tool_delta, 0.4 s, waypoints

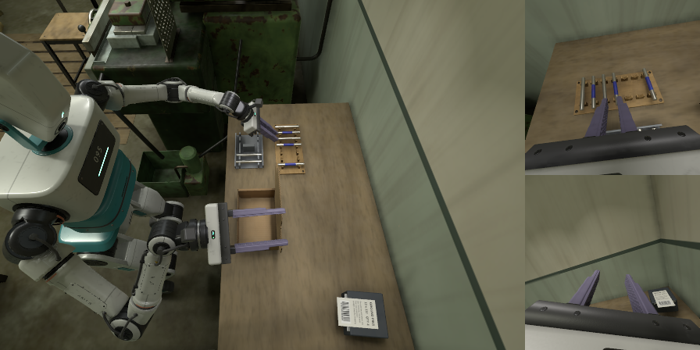R 41 587 207, 99 7 12, 8 45 -89, 60. L 50 888 714, 65 76 2, 3 0 -100, 21. Base. Camera 965, 0 86 51, 100 0 0

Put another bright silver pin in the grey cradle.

R500500500 L523478557500501500500 B500500500
